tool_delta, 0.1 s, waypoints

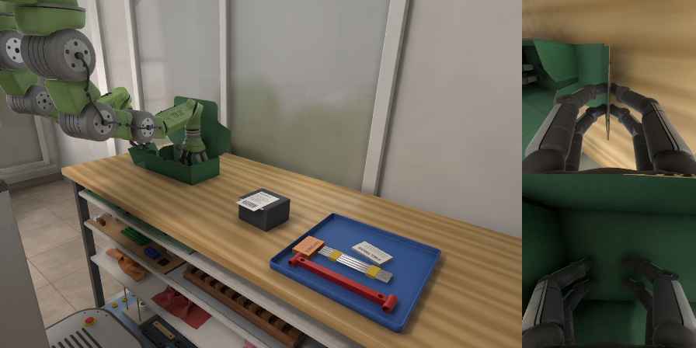R -262 490 1288, 0 100 1, -84 -1 54, 42, tips 18 -30 147, 18 29 147, -18 28 147, -18 -29 147. L -541 452 1483, 41 86 -29, -70 50 51, 0, tips 19 5 147, 18 -8 146, -18 -8 147, -18 5 147. Base. Camera 508, 1 36 93, 100 -3 0

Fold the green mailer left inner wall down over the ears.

R502501509498500500502t500502500i500503501m500500500r500501500 L499493498501500500500t500486493i500519491m500521489r500480489 B500500500
